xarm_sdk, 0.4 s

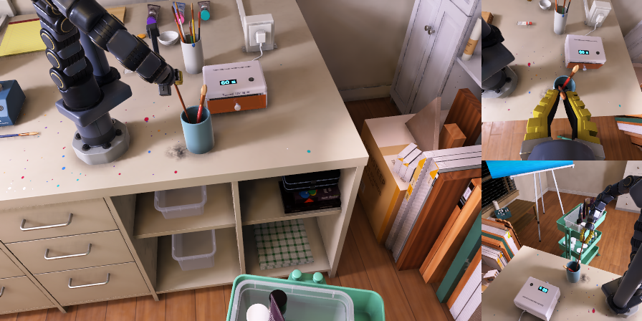R 267 108 1060, -43 58 -69, 77 63 5, 2. Camera 908 -389 1611, -45 51 -73, 78 62 -5
arm.set_servo_cartesian([267.4, 107.7, 1059.8, 175.7, -46.0, 132.3])
arm.set_gripper_position(18)

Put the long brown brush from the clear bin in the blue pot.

arm.set_servo_cartesian([268.1, 105.5, 1011.6, 174.3, -48.7, 133.1])
arm.set_gripper_position(0)
